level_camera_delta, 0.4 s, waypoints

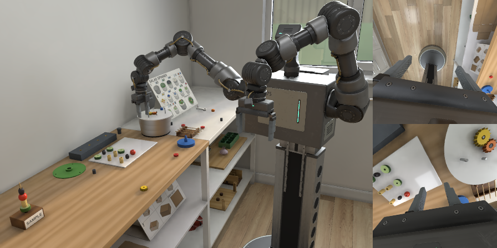R -258 577 1753, 0 100 0, 63 -1 77, 45. L 217 443 1086, 0 100 0, -77 0 64, 110. Base. Camera 743, -1 34 94, 100 4 0

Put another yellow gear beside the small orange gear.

R500500499 L501500500 B500500553
